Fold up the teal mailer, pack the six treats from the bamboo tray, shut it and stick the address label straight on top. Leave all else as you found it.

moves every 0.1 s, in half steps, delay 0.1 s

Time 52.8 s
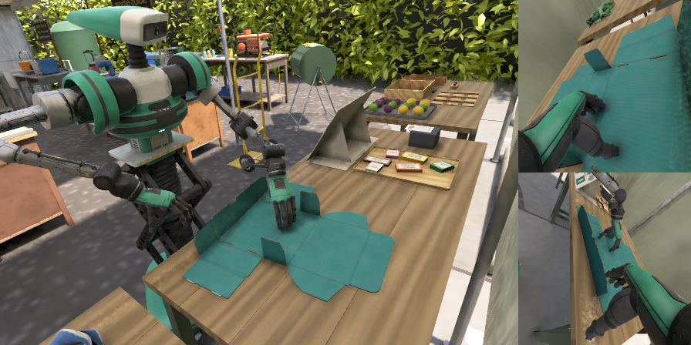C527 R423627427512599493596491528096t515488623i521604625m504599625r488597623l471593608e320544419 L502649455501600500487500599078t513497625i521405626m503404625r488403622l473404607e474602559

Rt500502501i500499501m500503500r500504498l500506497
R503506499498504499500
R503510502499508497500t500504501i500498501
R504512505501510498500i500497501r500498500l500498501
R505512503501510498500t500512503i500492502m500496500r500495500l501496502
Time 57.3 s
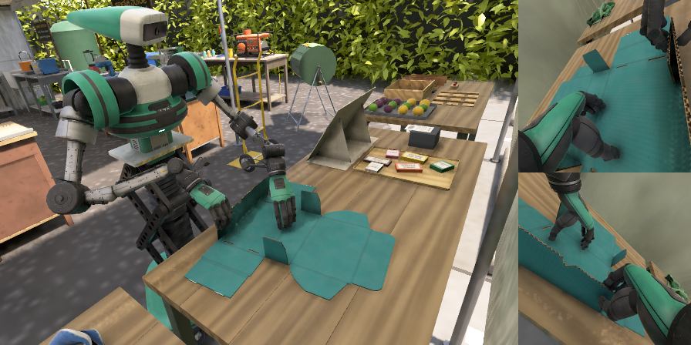C527 R457640443512599492585486449007t514540621i520560624m504563624r487563621l472564609e347607440 L502649456501600500487501599081t512501625i521405626m503405625r488403622l473404607e474602560

R502502508500500500500t503512496i500493498m500497499
R500502507t502508497i500496499m500498500
Rt502507498m500498500r500498500l500498500
Rt502505499i500495499
Rt502503499i500495499r500498500
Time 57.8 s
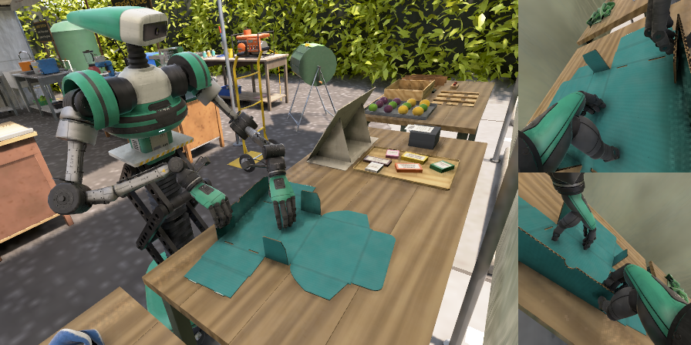C527 R456641444512599492584486448005t515541622i520560624m504560624r487559621l472561609e347608441 L502649456501600499487501599081t512501624i521405626m503405625r488403622l473404607e474602560

R503502502t502501500i500496499r500498500l500498500 Lt503500500
Rt502499501i500498500m500500501
Rt501498501m500501501
R502502501t501506498i500496499m500499500
R502502501t501509497i500495498
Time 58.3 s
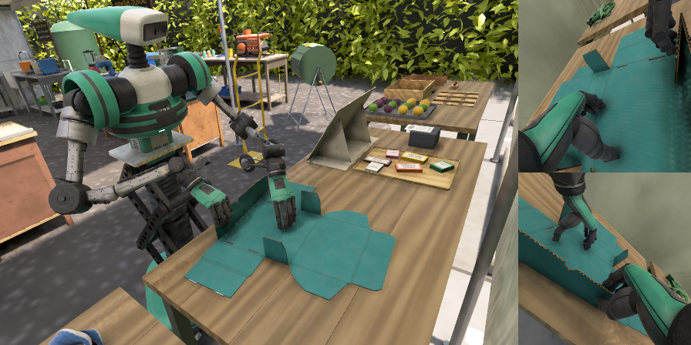C527 R457641445512599492585486449007t515538623i520559625m504560625r487557621l472559609e347608441 L502649456501600499487501599081t512501624i521405626m503405625r488403622l473404607e474602560

R501502503t502512496i500494498m500498499
R499502504t502512496i500493498m500498499
Rt503515494i500490497m500497499
Rt503519492i500487495m500496498
Rt503516493i500489496
R504500498t503514495m500496499r500498500l501498500
R503500495t501507498i500495499m500498500r500499500l500499500
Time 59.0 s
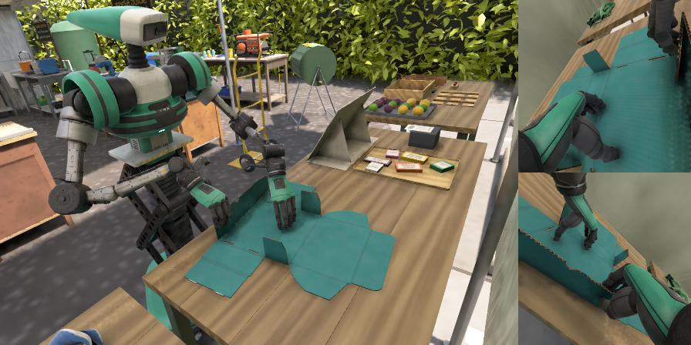C527 R456641445512599492585486448004t515541622i521560625m504559624r487557622l472559609e347608442 L502649456501600499487501599081t512501624i521405626m503405625r488403622l473404607e474602560

R503500492t500501500i499500500m500500501r500500499l500501500
R502500489t500500499i500501500m500501500r500502500
R502500489t500502499i500499499m500499499r500500501l500501500
R502500489t499502499i500499500m500500499r500500501
R502500489t499502500i499500500m500501500r500501500l500501500
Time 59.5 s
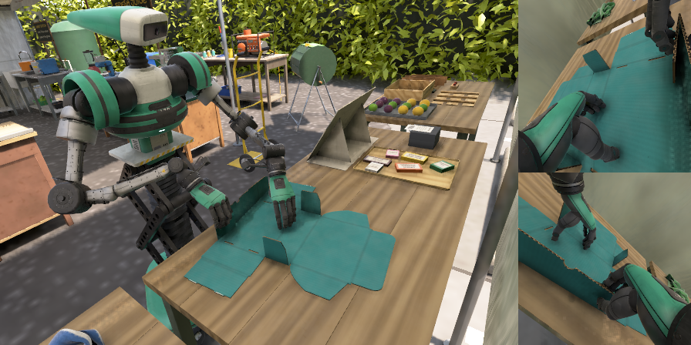C527 R456641444512599492585486449007t516538623i521561625m504559624r487558622l472559609e347607441 L502649456501600499487501599081t512501624i521405626m503405625r488403622l473404607e474602560

R502498489t499494500i500507500m500507500r500508499l500508500
R501498488t499489500i501510500m500508501l499509500
R501498488t499490500i501507500r500508500l500508500
R499500490t499490500i501507500m500505501r500506500l501505500
R498500489500498500500t499489500i500507500m500506500r500507500l501506500
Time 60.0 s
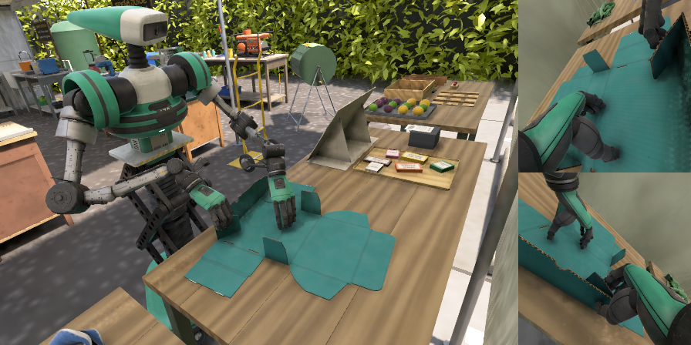C527 R456640441512599492585486449025t515528623i521570625m504566625r487565621l471568609e346607440 L502649456501600499487501599081t512501624i521405626m503405625r488403622l473404607e474602560

R496498488t500494501i500507500m500506500r500506500
R496496488500498500500t501496501m500506500r500506500l500507500
R495496487500496500500i500501500
R494498484500494500500t500494500i500504500m500507500r500507500l500508500
R493496481t500498500i500501500m500504500r500504500l500504500
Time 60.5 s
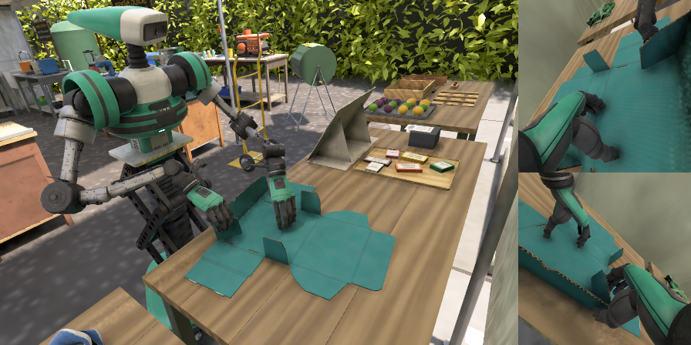C527 R455639438512599492586485451044t515518624i521578625m504575625r487575621l472578610e343604437 L502649456501600499487501599081t512501624i521405626m503405625r488403622l473404607e474602560

R491494482499496502500t500495500i500504500m500505500r500505500l500505500
R488490482499494502500t500499500i500502500
R483476479499492502500t500494500i500506500m500505500r500505500l500505500
R476456479502492501500t500497500i500501500m500502500r500502500l501502500
R477436484500490500500t500494500i500504500m500504500r500505500l500503500e477454463
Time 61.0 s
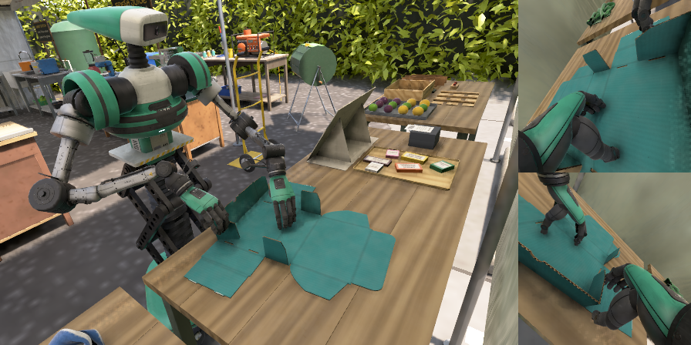C527 R451635433512599492589486456057t515512624i521584625m504583625r487583621l472586610e338598432 L502649456501600499487501599081t512501624i521405626m503405625r488403622l473404607e474602560

R484422492497486501500t500499500i500499500m500501500r500501500l500503499
R498438489497478501500t500495500i500505500m500505500r500505500
R510474478497470501500t500499500i500499500m500501500r501500500
R518498469497466498500t500495500i500505500m500505500r500505500l500505498
R520506467495466497500t500499500i500500501m500501500r500501500l499504499
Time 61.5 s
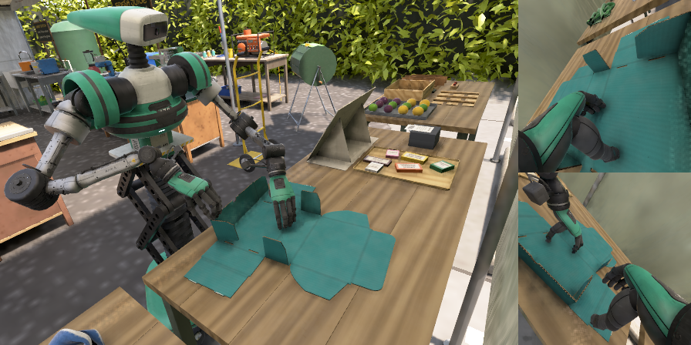C527 R449621428514599492596484475064t515507624i521586625m504587625r488587622l473586610e335587424 L502649456501600499487501599081t512501624i521405626m503405625r488403622l473404607e474602560

R520508467495466497500t500496500i500504500m500504500r500504500l499506498
R520508467495464497500t500499500i500501500m500501500r500501500l499503499
R521506466495464497500t500496500i500504500m500503500r500503500l500504498
R521506466495466497500t500499500i500501500m500501500r500501500l500503499
R521506466495466497500t500497500i500503500m500503500r500503500l499505498
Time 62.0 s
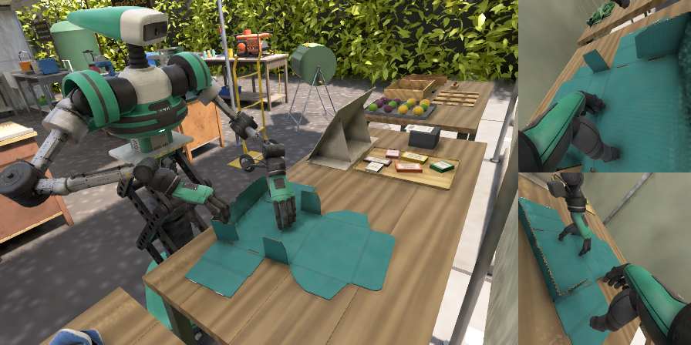C527 R454623420520598493598481509073t515503625i521591626m504591625r487591622l473590609e338582420 L502649456501600499487501599081t512501624i521405626m503405625r488403622l473404607e474602560

R520508467495466497500t500499500i500501500m500501500r500501500l499504499
R509516455496470495500t500497500i500503500m500503500r500503500l500504498
R491530438498476496500t500499500i500501500m500501500r500501500l500503499
R474540424497484498500t501496500i500503500m500503500r500504500l500503499
R460548423r500503500l500502499
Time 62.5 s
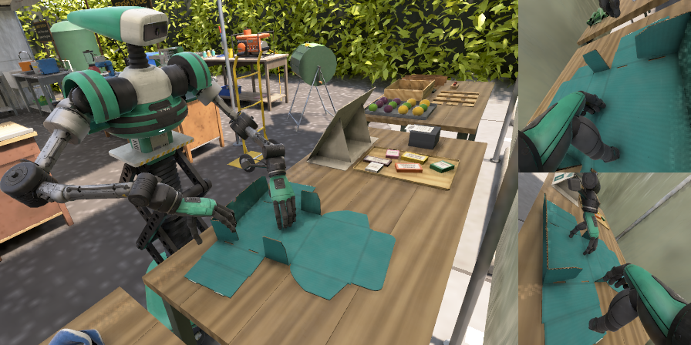C527 R456626409525597495592478534078t514500624i521593626m504593625r487594622l473595607e342582419 L502649456501600499487501599081t512501624i521405626m503405625r488403622l473404607e474602560

R469538443t500498500m500502500
R486518474
R499504494
hold
hold
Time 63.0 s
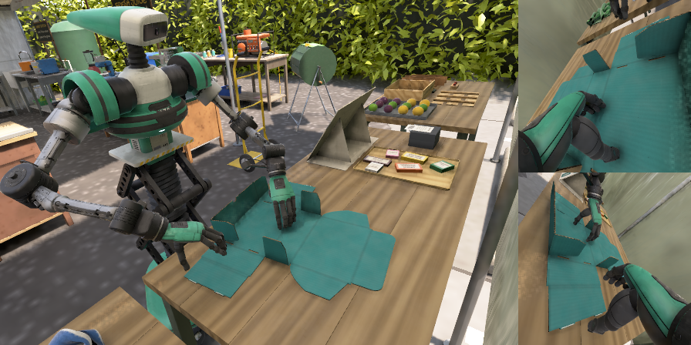C527 R450634397525597494590478537083t515498624i521596626m504595625r487597622l473594607e341583420 L502649456501600499487501599081t512501624i521405626m503405625r488403622l473404607e474602560

hold
hold
R497500501 L495520504 B501498503
R491500503500502500500 L492520504502502501500 B502495507
R485502504502506501500 L489520502502504501500 B503493510
R482502505502506501500 L487520501502506501500 B503491513
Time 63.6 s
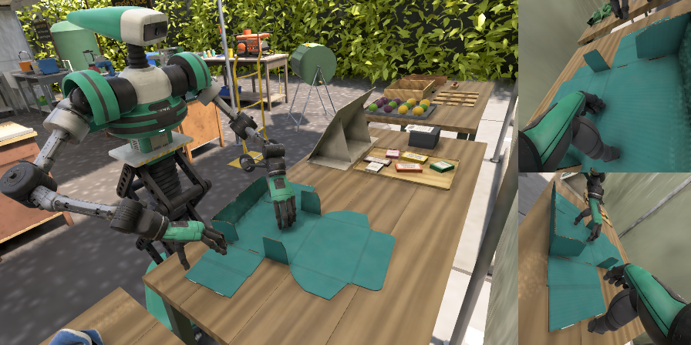C527 R450634397525597494591479537083t515498624i521596626m504595625r487597622l473594607e339582417 L502649456501600499487501599081t512501624i521405626m504405625r488403622l473404607e473602559

R480500508500506500500 L487520501502508501500 B504488516
R476500508500508500500 L486520500503508502500 B505487518
R476502508500508500500 L486520500502506504500 B505487519
R477502509500506500500 L486520500501506503500 B504488518
R480502508500506500500 L487520501502508501500 B504489517
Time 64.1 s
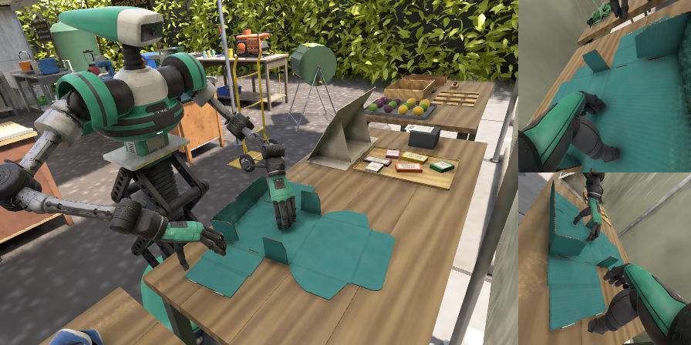C527 R450634397525597494591479536083t515498624i521596626m504596625r487597622l473594607e337578409 L502650456501600499487501599081t512501624i521405626m503406625r488403622l473404607e469602558

R483500508502506501500 L489520502 B504490514
R489500505 L491520503502504504500 B503492510
R494502501500502500500 B502495506
R499500502
hold
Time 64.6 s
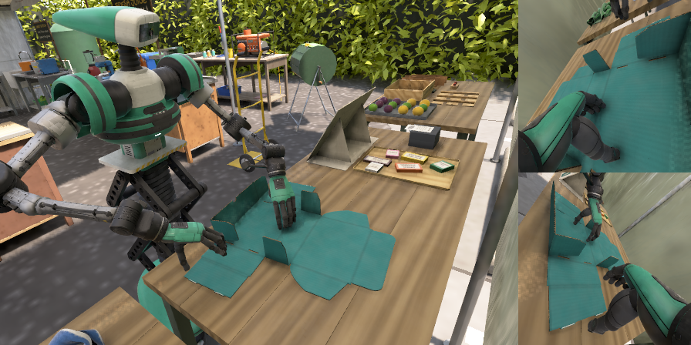C527 R450634397525597495591479536083t515498624i521596626m504596625r487597622l473594607e337574402 L502650455501600499487501599082t512502624i521405626m503406624r488403622l473404607e467602557

hold
hold
L501506498500500500500
L501510498
L500516500
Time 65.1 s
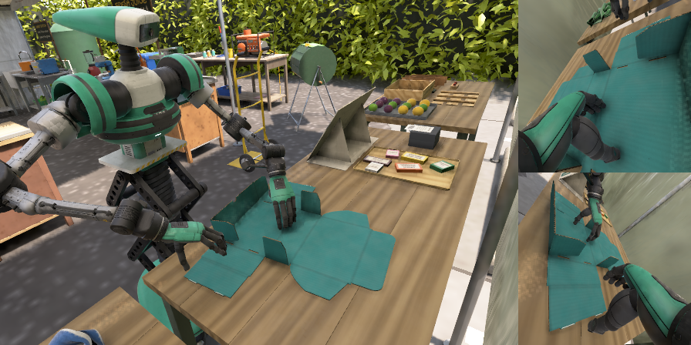C527 R450634397525597494591479536083t515498624i521596626m504596625r487597622l473594607e336574402 L502650455501600499487501599082t514502624i521405626m504407625r488403622l473404607e467602556

L499520502
hold
hold
hold
Ri499501500m500499500
Rt500498500i498503500m500488499r500492500l499502499
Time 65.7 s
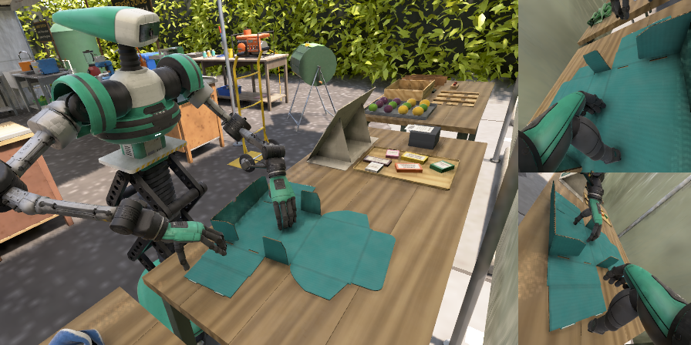C527 R450634397525597494591479536083t515498624i521596626m504595625r487597622l473594607e336574402 L502650455501600499487501599083t514504624i521405626m504408625r488403622l473404607e467602556

Rt500494499i496506499m501461482r501466492l501483503
Rt500492499i495508498m501455464r502448469l505455492
Rt500493499m502466458r502457451l507446465
Rm501487472r501480457l504468452
Rm501496488r501497477l501492466
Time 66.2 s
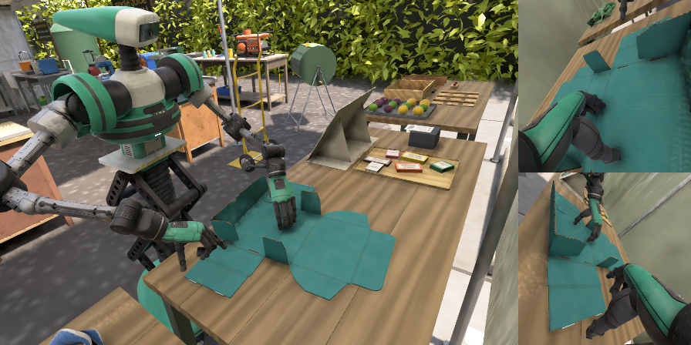C527 R450634397525597494591479536072t515489623i516605624m506545585r489541581l479539586e336574402 L502650455501600499487501599083t514504624i521405626m504408625r488403622l473404607e467602556

Rm500499494l499502485
Rm500500495l500501496
Rm500500497r500500499l500501497
Rt501502501i500498501r500500499
R501504498
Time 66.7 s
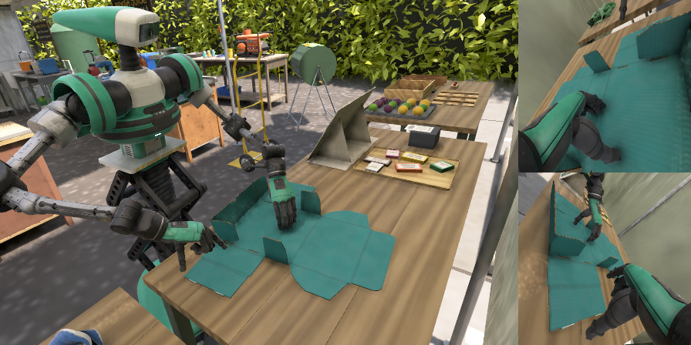C527 R450634397525597494591479536072t515488623i515605624m506544575r490540567l478539560e336574402 L502650455501600499487501599083t514504624i521405626m504408625r488403622l473404607e467602556

R501510496t500502501i500496502l501500500
R501512496t500503501i500495502l501500500
R501512496t500515503i500484503m500500497r500500498l501500498
R502510497t500505500i500497500m500500499r500500499l500499500
R503510495t500508502i500495501m500500499r500500499l500500499
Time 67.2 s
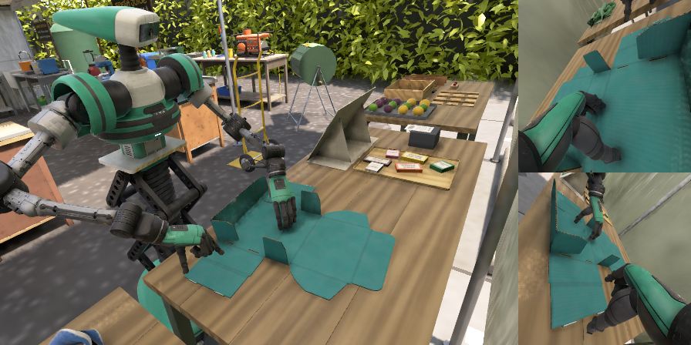C527 R449636396525597494591479536054t516499626i515591628m506544573r490540565l479539559e337575402 L502650455501600499487501599083t514504624i521405626m504408625r488403622l473404607e467602556

R502510494t499495498i499511497m500500502r500500501l500500501
R501512496t500499499i500504498
R501510496i500501498m500500501
R501510496t500502499i500497498
R501510496t500503500
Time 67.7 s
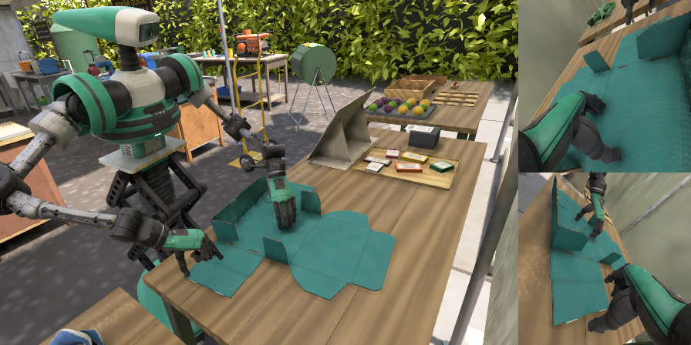C527 R449639395525597494591479536054t515499625i515590626m506544574r490540566l479539560e337576403 L502650455501600499487501599083t514504624i521405626m504408625r488403622l473404607e467602556

R501512496t500504500i500501499
R502512494t500504498i500497494
R503512495t500504497i500495492
R502510497500498500500t500505494i500495492
R501510496t500505493i500496492
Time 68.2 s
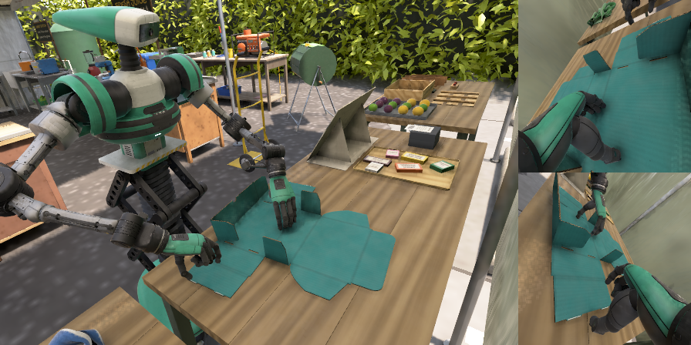C527 R449641394525597494591479537045t516505622i515585619m506544574r490540566l479539560e338578403 L502650455501600499487501599083t514504624i521405626m504408625r488403622l473404607e467602556

R501512496t500504494i500496494
R501512496t499505491i500496493
R501516496t500505492i501497495
R501520496502500501500t500505493i500497497
R502534497t500503500i500497499
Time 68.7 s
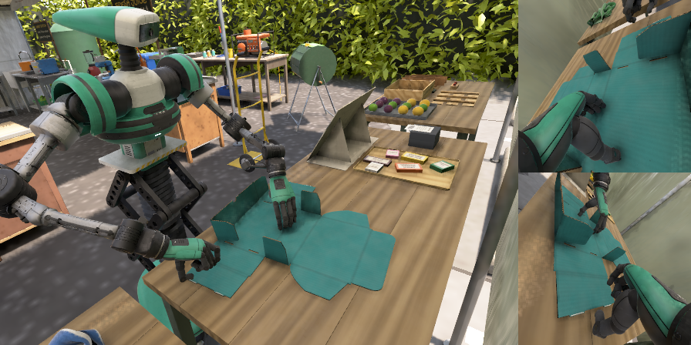C527 R449645393525597495590478537032t515514609i516578608m506544574r490540566l479539560e338580404 L502650455501600499487501599083t514504624i521405626m504408625r488403622l473404607e467602556

R504544498t500509499i501491497m500500497r500500498l500500498
R501544498t500503498i500498499m500500499r499500500l500500499
R501536498t501499497i500503500m500500501r500500501l500500501
R503520499i499505501r500500501l500500501
Rm500500501
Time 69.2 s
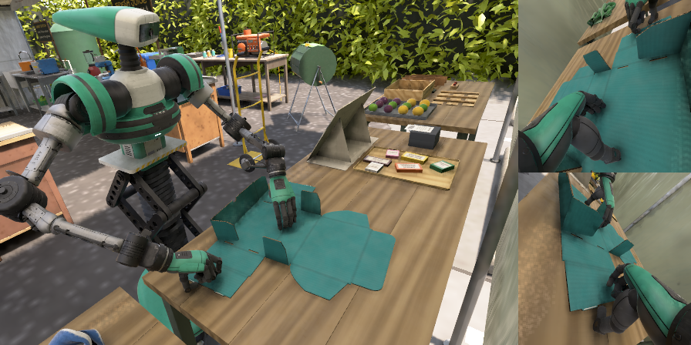C527 R449654393525597495590478537026t516519606i516576607m506544574r490540566l478539560e341586407 L502650455501600499487501599083t514504624i521405626m504408625r488403622l473404607e467602556

R500508500
Rt500497500
R500508500t500497501
R504508508t501496501
R510508517
R512508522
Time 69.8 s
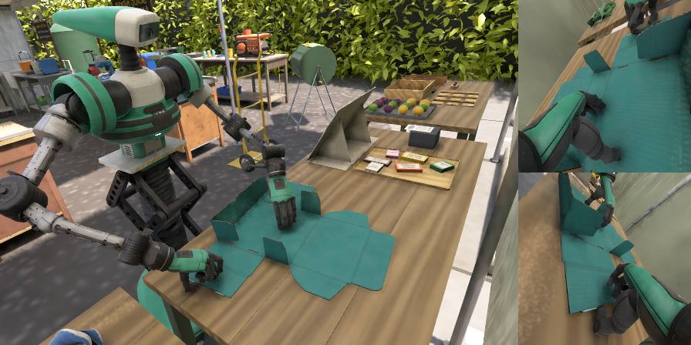C527 R450654394525597495591479537030t514516607i516577607m506544574r490540566l478539560e341586407 L502650455501600499487501599083t514504624i521405626m504408625r488403622l473404607e467602556

R513506523
R511498519505500496500t504500500
R507488514509498494500t506501499
R504478508514496493500t505502499
R506468509522494488500t505503498 L498520503
